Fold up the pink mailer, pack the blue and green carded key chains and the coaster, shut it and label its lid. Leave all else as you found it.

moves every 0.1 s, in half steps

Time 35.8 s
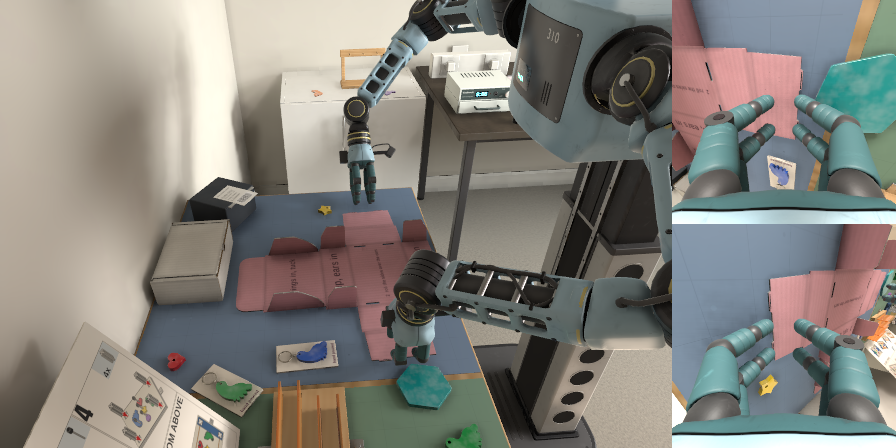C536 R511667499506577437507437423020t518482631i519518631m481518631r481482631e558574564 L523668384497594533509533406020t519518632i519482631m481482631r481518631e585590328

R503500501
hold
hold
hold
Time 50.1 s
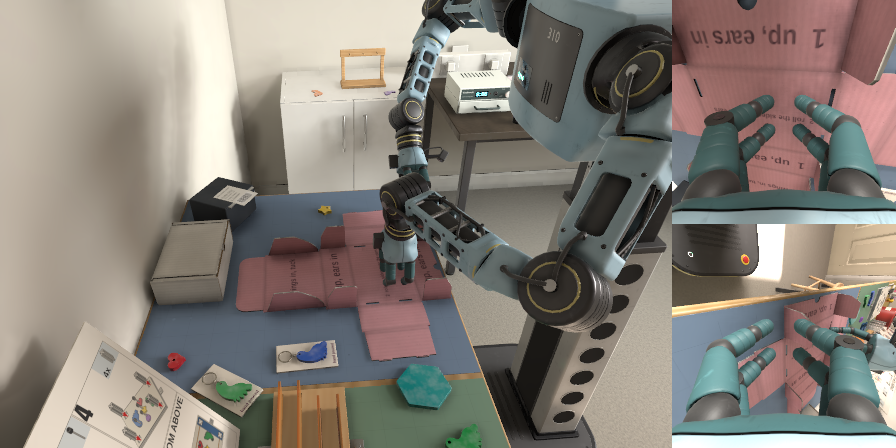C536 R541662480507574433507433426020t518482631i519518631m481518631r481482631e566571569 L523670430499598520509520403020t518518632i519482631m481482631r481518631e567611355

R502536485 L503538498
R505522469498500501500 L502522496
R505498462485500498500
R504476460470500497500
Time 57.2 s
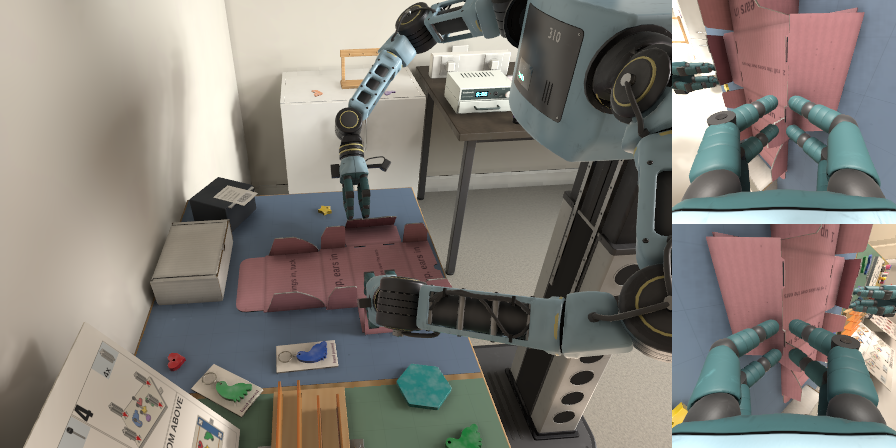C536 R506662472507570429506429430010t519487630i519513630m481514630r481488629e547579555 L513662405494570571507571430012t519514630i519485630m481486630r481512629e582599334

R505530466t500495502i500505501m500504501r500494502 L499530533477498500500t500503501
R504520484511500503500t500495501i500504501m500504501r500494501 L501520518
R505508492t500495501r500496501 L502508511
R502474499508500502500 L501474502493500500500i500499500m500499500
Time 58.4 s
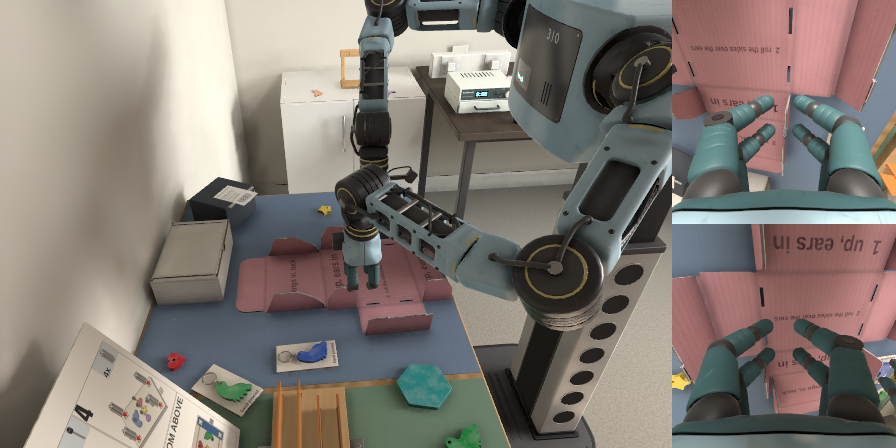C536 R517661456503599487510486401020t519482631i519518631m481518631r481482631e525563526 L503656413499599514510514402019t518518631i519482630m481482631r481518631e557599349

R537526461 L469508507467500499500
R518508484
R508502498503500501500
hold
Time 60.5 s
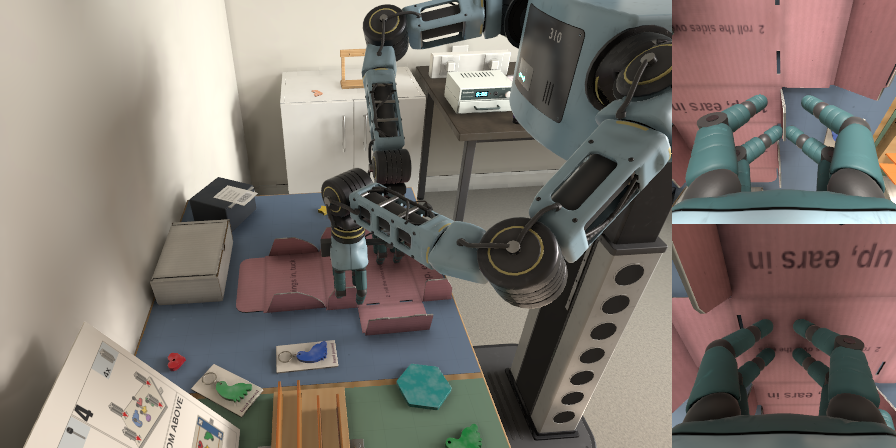C536 R521672450500600501509501400020t519482631i519518631m481518631r481482631e523571511 L499663413500600500509500400034t518525631i519475631m481492627r481508627e552600357

Rm500501502 Lm500513493r500487493
Rt500502500i500501501
Rr500502500
hold
Ri500502501
Rm500502501
Rt500503500
hold
Rr500503500 L503496501
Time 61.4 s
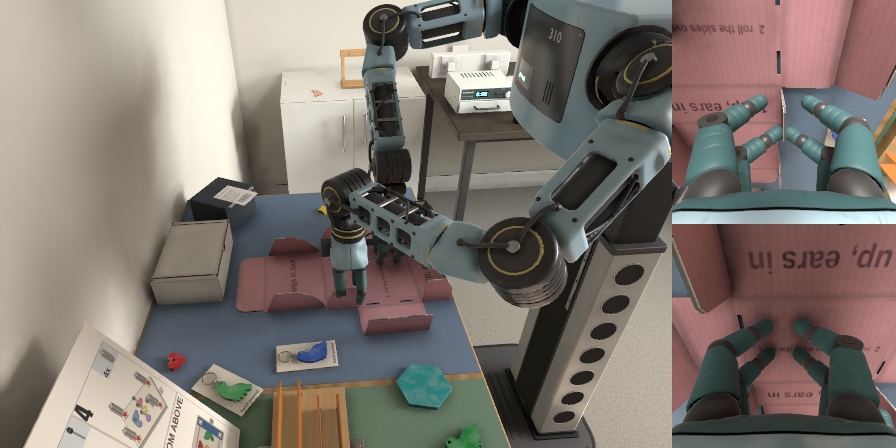C536 R521672450500600500509500400020t519482631i519518631m481518631r481482631e523571511 L499663413500600500509500400034t518525631i519475631m481493626r481507626e552600357

L510492501500500504500
L518488503499500510500
L528486504498500513500
L536486506498500515500
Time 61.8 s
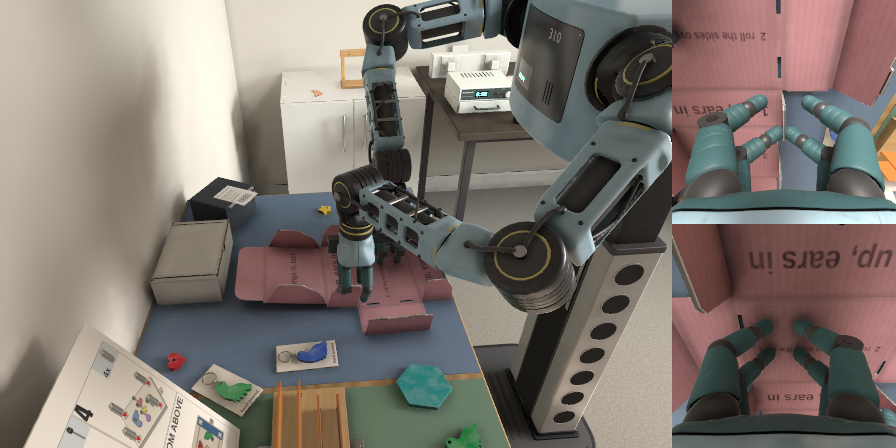C536 R521672451500600500509500400019t519482631i519518631m481518631r481482631e523571511 L502662413495600499509500400034t518525631i519475631m481493626r481507626e553601355

L544490506499500517500
L551496507498500520500
L556506508499500522500
Rt500503499 L562516509497500523500
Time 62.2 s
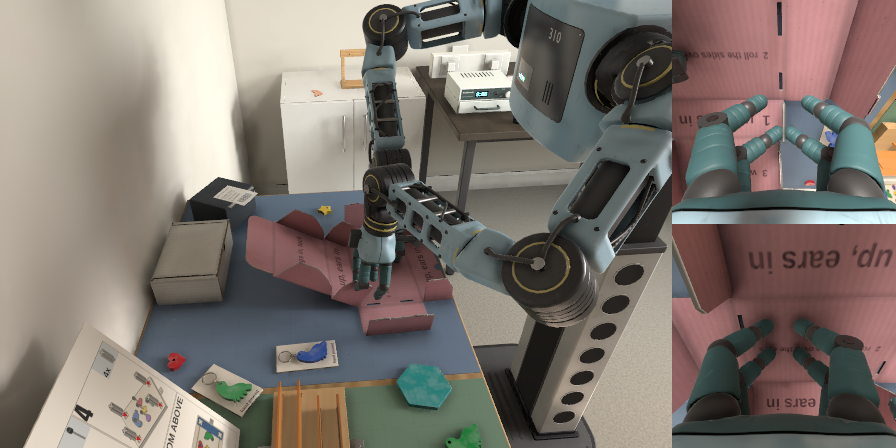C536 R522672450500600500509500400019t519482631i519518631m481518631r481482631e523571511 L509661414483599498509500400034t518525631i519475631m481493626r481507626e558602351

Rr500502499 L564528508498500524500
L562542506498500524500
Rt501500500 L560558506498500524500e540518485
Rt500499500 L547558504500500519500
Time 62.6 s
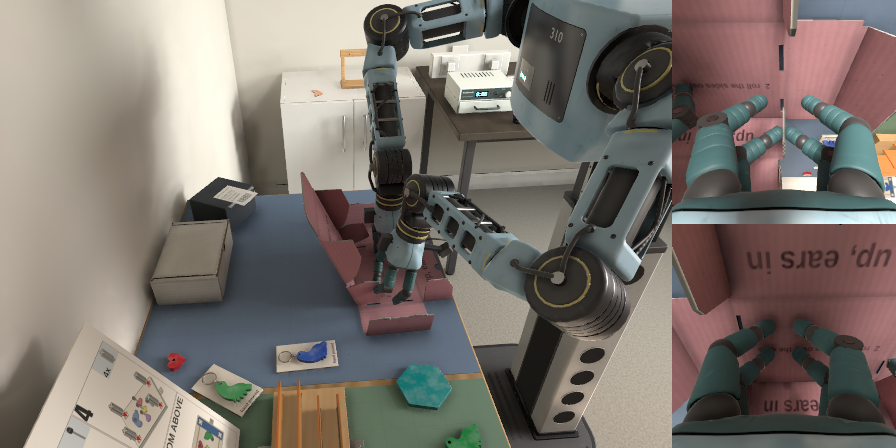C536 R522673450499600500509500400016t519484630i519517631m481517631r481481631e523571511 L519666415469595497509500400034t518525631i519475631m481493626r481507626e564604348

Ri500503502r500504500
Rt500498501m500503501
Ri500504502 L502514499
Rt500498501 L499510498499500498500
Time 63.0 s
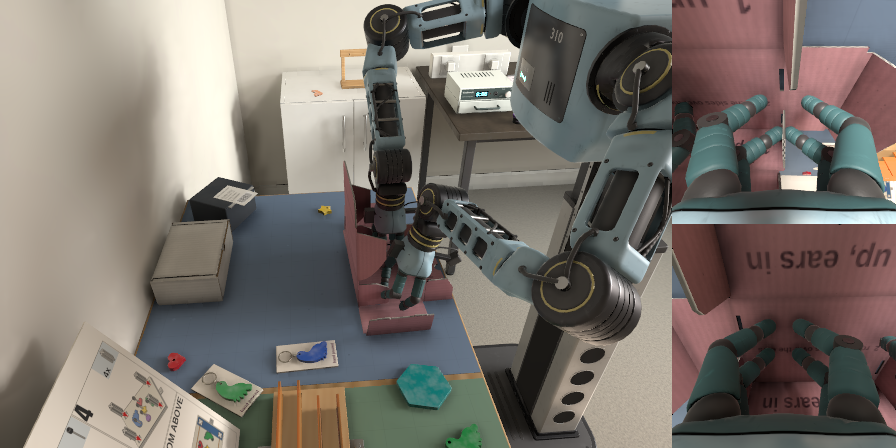C536 R522673450500600500509500400016t519484631i519517631m481517631r481482631e523571511 L521670416465594497509501400034t518525631i519475631m481493626r481507626e567605347

Rt500497501m500504501
hold
Ri500505502
R502500503500500500500t500488501i500513502m500512501r500496501e498490497 L496508498
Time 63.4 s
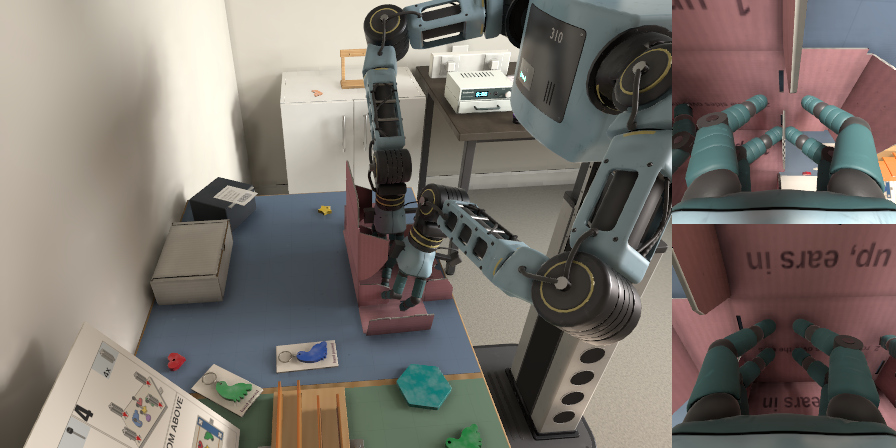C536 R522673450500600500509500400017t519484631i519517631m481517631r481482631e523571511 L521670416465594497509500400034t518525631i519475631m481493626r481507626e567605347

R506458506501500502500t500486501i500515502m500514501r500494501 L496514498
R520416514501500509500t500486501i500516502m500514501r500493501 L496518498
R538386528498500520500t500496500i500507500m500504500r500495500 L497520499
R556396550498500527500t500502500i500498499m500497500 L502520499
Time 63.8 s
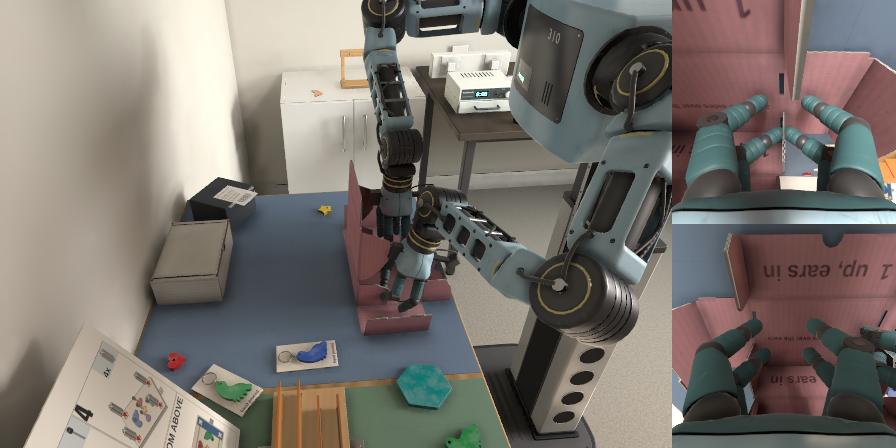C536 R525661453494600499509500400044t519470632i519531632m481530632r481476632e522564514 L521671416465594497509501400034t518525631i519475631m481493625r481507625e567606347

R558432572497500525500t500505499i500495498m500495499
R547478574500500519500i500495499 L501520497
R531526554499500510500t500502500e511522540 Le500504504
R518548529500500504500m500499500e506546522
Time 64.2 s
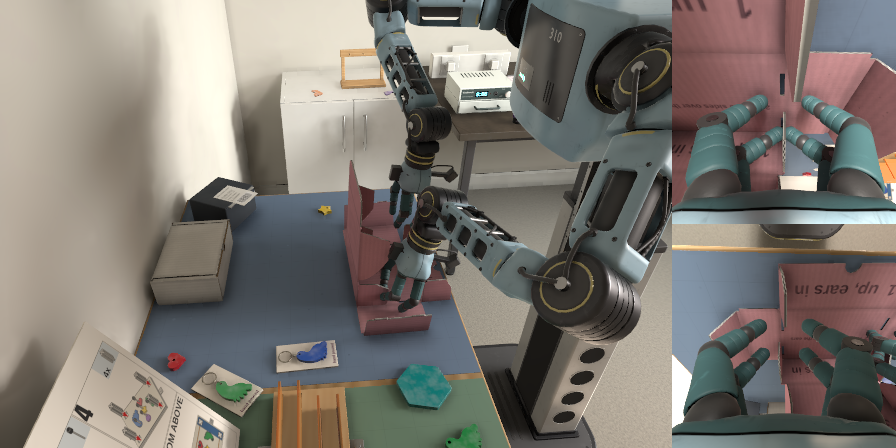C536 R532657463483599498509500400035t519475631i519526631m481526631r481475631e524558524 L521671416465594497509501400034t518526631i519476631m481494625r481507625e567606347

R507542512e505544511 L501520497
hold
hold
hold
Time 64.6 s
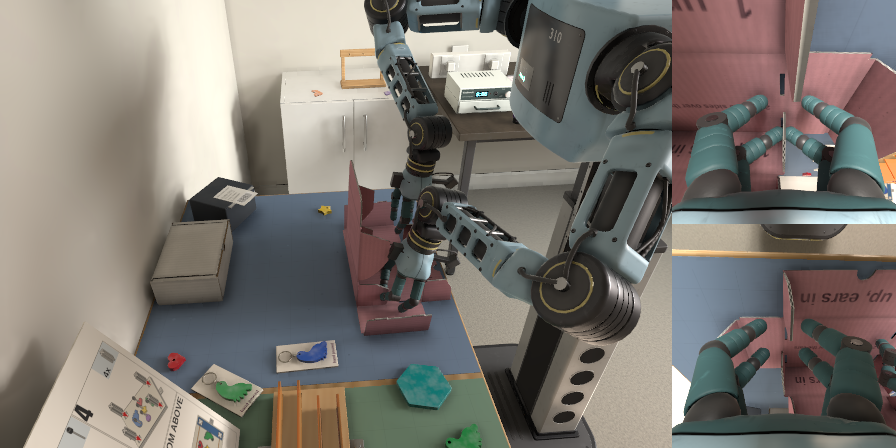C536 R532661464483598499509500400034t519475631i519525631m481525631r481475631e525563525 L521671416465594498509501400034t518526630i519476631m481494625r481507625e567606347

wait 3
R499500498
hold
hold
Rt500513500i500493501
Rt500514500i500487497
Rt500515499i500486496
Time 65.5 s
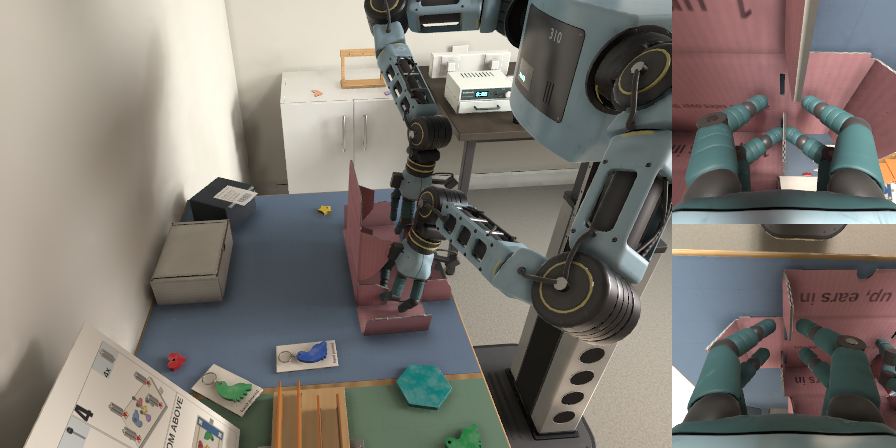C536 R532661464483598498509500400015t519486631i519518630m481525631r481475631e525564525 L521671416465594498509501400034t518526630i519476631m481494625r481507625e567606347

Rt500510499i500486496
Rt500506499i500489497
Rt500503499i500490497
Rt500503499i500489496
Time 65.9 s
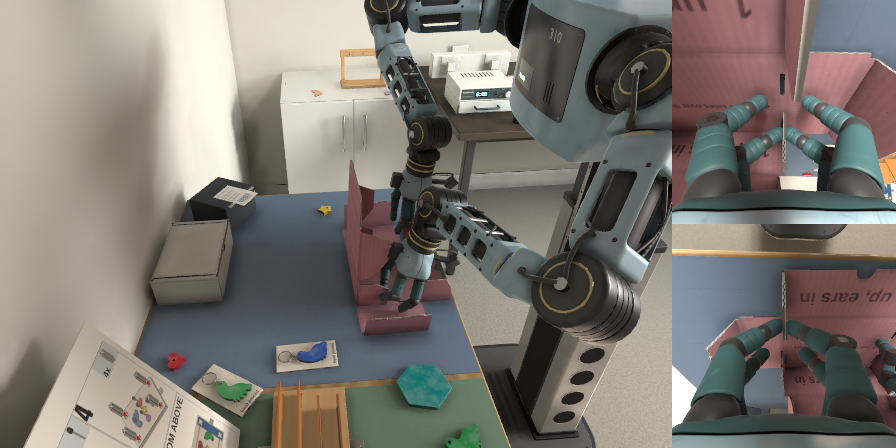C536 R532661464483598499509500400000t519492631i519508628m481525631r481475631e525564525 L521671416465594498509501400034t518526630i519476631m481494625r481507625e567606347

Rt500505497i500489495
Rt500508496
Rt500510495
Rt500512494
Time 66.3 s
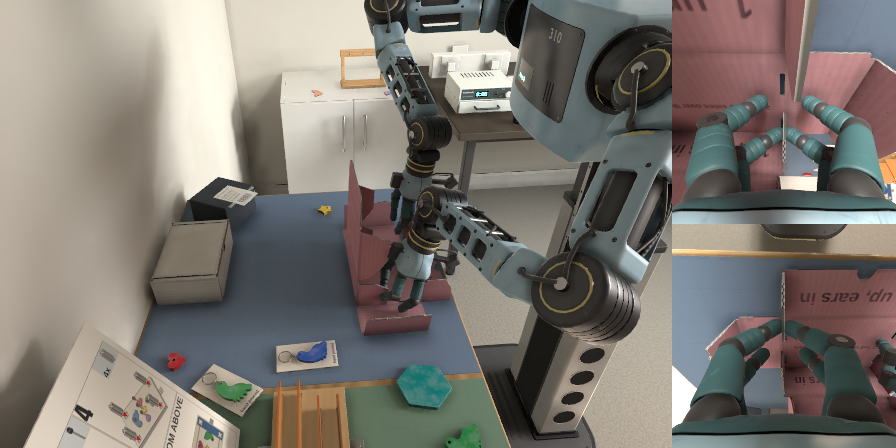C536 R532661464483598499509500400000t519493630i519507628m481525631r481475631e525564525 L521671416465594498509501400034t518526630i519476631m481494625r481507625e567606347

Rt500514494
hold
hold
R493500500501500490500e505508511
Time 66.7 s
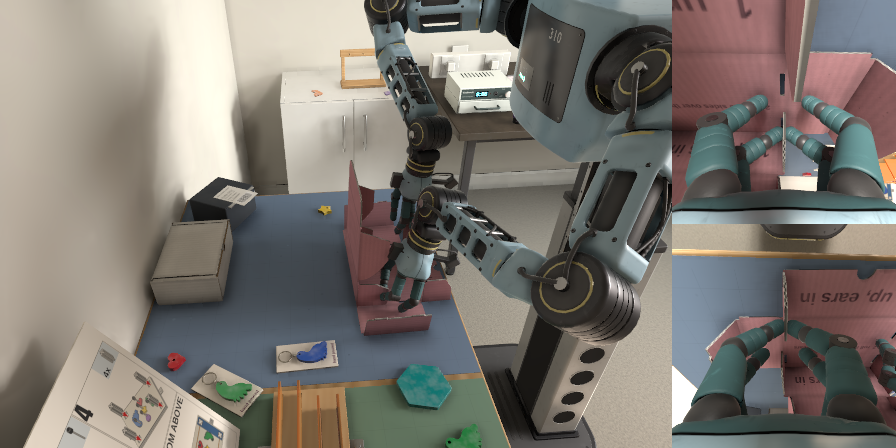C536 R532661464483599499509500400000t519495630i519509628m481525631r481475631e525564525 L521671416465594498509501400034t518526630i519476631m481494625r481507625e567606347

R483500499502500480500e508514521
R474500499504502467500
R466502497504502460500
R462506495503500458500
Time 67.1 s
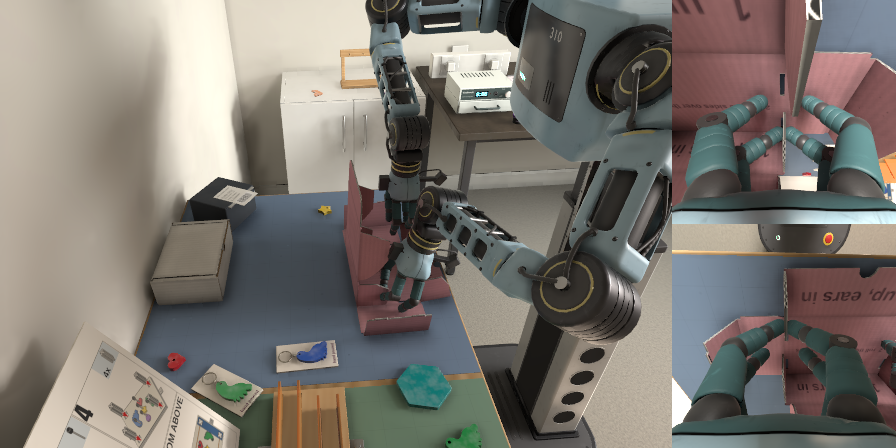C536 R529661464500600501509501400000t519495630i519509628m481525631r481475631e525565527 L521671416465594497509501400034t518526630i519476631m481494625r481507625e567605347

R458508493501500464500
R456512494499500479500
R455514495499500498500
R457518498496500521500 L501518497
